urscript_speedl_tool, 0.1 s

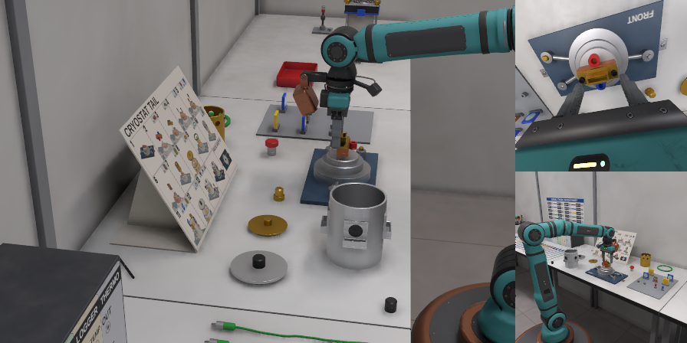R 198 717 1681, 0 100 0, -18 0 -98, 66. Camera 827, 0 44 90, 100 -1 0

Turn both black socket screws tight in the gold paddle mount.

speedl(in_tool([0.099, -0.012, -0.001, 0.00, 0.00, 0.00]), a=5)
rq_move(102)
